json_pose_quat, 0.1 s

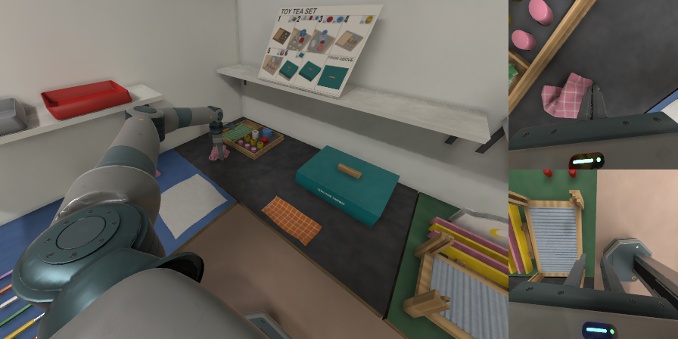R 393 -389 981, 0 3 -100, -98 21 1, 36. L 615 678 774, 2 0 -100, -68 -73 -2, 2. Base. Head 38 42. Camera 120 51 1378, 58 46 -67, 62 -79 0
{"right": {"position": [0.393, -0.389, 0.981], "rotation": [0.008, -0.628, 0.778, 0.012], "gripper": 0.036}, "left": {"position": [0.615, 0.678, 0.774], "rotation": [0.006, -0.931, 0.365, -0.011], "gripper": 0.002}, "base": [0.000, 0.000, 0.000], "head": [0.663, 0.734]}

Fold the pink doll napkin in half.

{"right": {"position": [0.393, -0.389, 0.982]}, "left": {"position": [0.615, 0.679, 0.776], "rotation": [0.007, -0.931, 0.364, -0.011], "gripper": 0.000}, "head": [0.662, 0.734]}
